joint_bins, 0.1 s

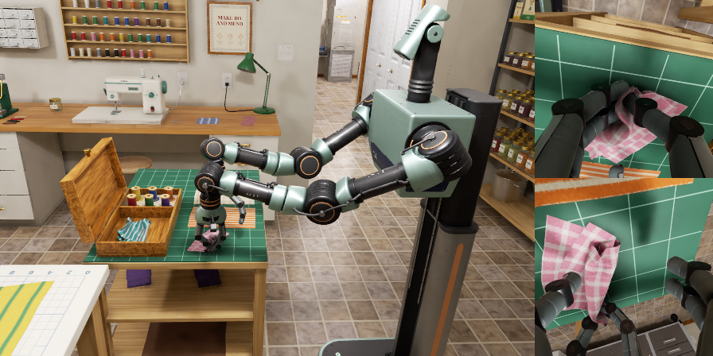R joints 51 -14 55 12 -114 -157, 597 -41 919, -19 31 -93, -97 9 23, 82, tips 0 -50 146, 12 49 147, -12 49 147. L joints 51 -17 50 -4 -101 -161, 639 48 887, 0 -12 -99, 99 11 -1, 0, tips 0 7 146, 12 -4 148, -12 -4 146. Torso joints 700. Base. Camera 570 1143 1582, -8 -92 -40, -100 7 3

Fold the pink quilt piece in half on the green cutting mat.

126 127 131 125 127 132 170 128 128 128 128 128 128 128 128 128 128 128 128 128 128 128 0 128 128 128 128 128 128 128 128 128 128 128 128 128
